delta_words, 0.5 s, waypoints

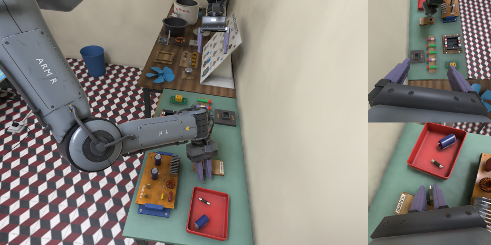R 133 630 333, 20 82 -53, -93 0 -36, 21. L 153 386 762, 2 82 -57, -93 22 28, 94. Base. Camera 661, 7 74 67, 100 -10 0

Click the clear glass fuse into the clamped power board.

R down 12 near 1 tipaway 0 L right 0
